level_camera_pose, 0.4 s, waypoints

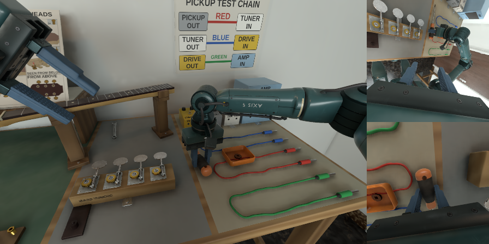R 55 357 381, 0 100 0, -95 0 -32, 32. L -158 90 220, 64 75 15, 73 -66 16, 52. Base. Camera 374, 0 49 87, 100 0 0
R514589345500600500405500468032 L461522305564575515573434516052 B500500500

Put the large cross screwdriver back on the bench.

R514589345500600500405500468050 L460522305
